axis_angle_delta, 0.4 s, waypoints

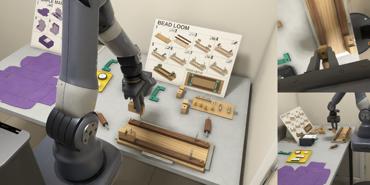R 356 -82 122, -1 -21 -98, -100 2 0, 22. Base. Camera -317 -341 789, 72 28 -64, 38 -92 2

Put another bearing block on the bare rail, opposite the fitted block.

position: 0.0 0.0 -1.0; rotation: 0.24 0.17 -0.96 0.2; gripper: 0.0
base: 0.0 0.0 0.0
